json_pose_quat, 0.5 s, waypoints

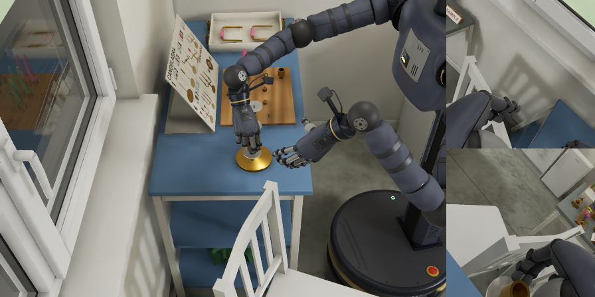R 615 16 187, 0 -1 -100, -10 100 -1, 29, tips 15 25 125, 23 69 125, 7 69 126, -10 40 66, -21 39 60. L 552 218 394, 25 -80 -55, -75 -52 42, 96, tips 15 12 123, 21 -106 124, 4 -106 125, -13 -107 122, -28 -104 102. Base. Camera 843 1122 1332, -9 -69 -72, -98 18 -6
{"right": {"position": [0.615, 0.016, 0.187], "rotation": [0.001, -0.048, 0.999, -0.003], "gripper": 0.029, "thumb": [0.015, 0.025, 0.125], "index": [0.023, 0.069, 0.125], "middle": [0.007, 0.069, 0.126], "ring": [-0.010, 0.040, 0.066], "little": [-0.021, 0.039, 0.060]}, "left": {"position": [0.552, 0.218, 0.394], "rotation": [0.371, 0.819, -0.320, 0.298], "gripper": 0.096, "thumb": [0.015, 0.012, 0.123], "index": [0.021, -0.106, 0.124], "middle": [0.004, -0.106, 0.125], "ring": [-0.013, -0.107, 0.122], "little": [-0.028, -0.104, 0.102]}, "base": [0.000, 0.000, 0.000]}

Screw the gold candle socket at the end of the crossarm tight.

{"right": {"position": [0.614, 0.016, 0.187], "rotation": [0.004, -0.030, 1.000, -0.003], "gripper": 0.010, "thumb": [0.015, 0.030, 0.124], "index": [0.023, 0.064, 0.125], "middle": [0.007, 0.063, 0.125]}, "left": {"position": [0.551, 0.218, 0.394]}}
